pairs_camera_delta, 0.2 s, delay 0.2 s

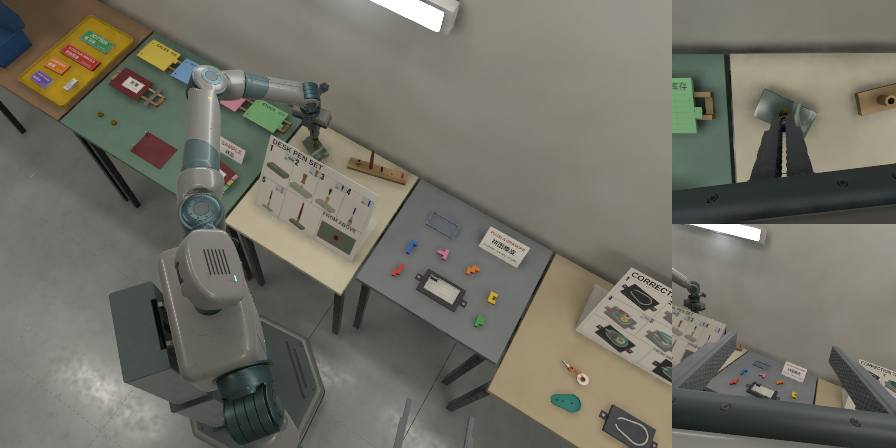R 229 422 1180, 29 -84 47, 96 22 -20, 128. L -77 -333 1945, 4 30 95, 91 39 -16, 6. Base. Camera 1738, 2 -42 -91

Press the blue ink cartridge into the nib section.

R: position x=+1 y=-2 z=+1 rotation rx=-0.1 ry=+0.0 rz=+0.0 | L: position x=-4 y=+8 z=+13 rotation rx=-0.9 ry=-0.6 rz=+0.3 grip=-6 | base forward=+0 left=+0 turn_left=+0.0
